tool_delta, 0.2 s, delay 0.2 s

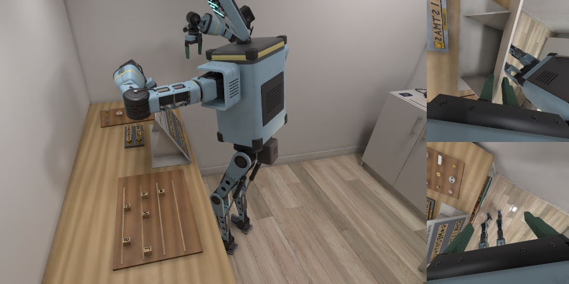R -111 493 1716, 0 100 0, 58 0 82, 110. L -272 603 1237, 48 87 12, 85 -50 20, 18. Base. Camera 849, 1 56 83, 100 -2 0

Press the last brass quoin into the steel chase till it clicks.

R500500500 L500500499500500500522 B500500500
